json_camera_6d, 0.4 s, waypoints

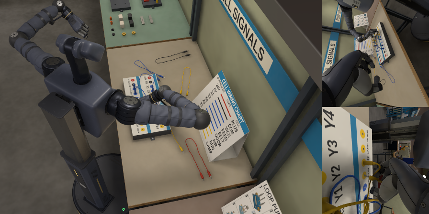R -137 10 1645, -49 11 87, -68 57 -46, 0, tips 17 35 106, 19 56 108, 7 45 62, -10 43 56, -22 42 51. L -454 -441 1723, 51 33 80, -45 -69 57, 13, tips 18 -28 107, 17 -67 108, 6 -43 75, -10 -40 66, -22 -39 60. Base. Camera 1385, 1 -61 -79
{"right": {"position": [-0.137, 0.010, 1.645], "rotation": [0.546, 0.811, 0.208, -0.680, 0.574, -0.456], "gripper": 0.000, "thumb": [0.017, 0.035, 0.106], "index": [0.019, 0.056, 0.108], "middle": [0.007, 0.045, 0.062], "ring": [-0.010, 0.043, 0.056], "little": [-0.022, 0.042, 0.051]}, "left": {"position": [-0.454, -0.441, 1.723], "rotation": [-0.734, 0.647, 0.204, -0.448, -0.688, 0.571], "gripper": 0.013, "thumb": [0.018, -0.028, 0.107], "index": [0.017, -0.067, 0.108], "middle": [0.006, -0.043, 0.075], "ring": [-0.010, -0.040, 0.066], "little": [-0.022, -0.039, 0.060]}, "base": [0.000, 0.000, 0.000]}

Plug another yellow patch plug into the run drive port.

{"right": {"position": [-0.148, 0.013, 1.653], "rotation": [0.545, 0.812, 0.207, -0.683, 0.574, -0.453], "gripper": 0.000, "thumb": [0.019, 0.043, 0.102], "index": [0.020, 0.048, 0.104], "middle": [0.007, 0.045, 0.062], "ring": [-0.011, 0.043, 0.055], "little": [-0.022, 0.042, 0.051]}, "left": {"position": [-0.454, -0.441, 1.723], "rotation": [-0.734, 0.648, 0.203, -0.448, -0.688, 0.571], "gripper": 0.013, "thumb": [0.017, -0.028, 0.107], "index": [0.017, -0.067, 0.108], "middle": [0.006, -0.043, 0.075], "ring": [-0.010, -0.040, 0.066], "little": [-0.021, -0.040, 0.059]}, "base": [0.000, 0.000, 0.000]}
